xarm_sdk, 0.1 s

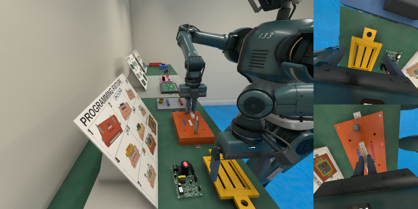R 368 37 95, -1 -1 -100, -100 0 1, 11. L 329 369 72, 0 0 -100, 100 2 0, 110. Base. Camera 540 643 400, -2 -91 -41, -100 4 -2
right.set_servo_cartesian([368.2, 36.6, 95.2, 179.4, -0.7, -90.0])
right.set_gripper_position(84)
left.set_servo_cartesian([329.3, 369.0, 72.0, 179.9, -0.2, 91.3])
left.set_gripper_position(850)
base.move(0.0, 0.0, 0.0)

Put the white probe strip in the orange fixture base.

right.set_servo_cartesian([368.2, 37.9, 66.2, 179.5, -0.1, -90.4])
right.set_gripper_position(0)
left.set_servo_cartesian([329.2, 368.9, 72.0, 179.9, -0.2, 91.3])
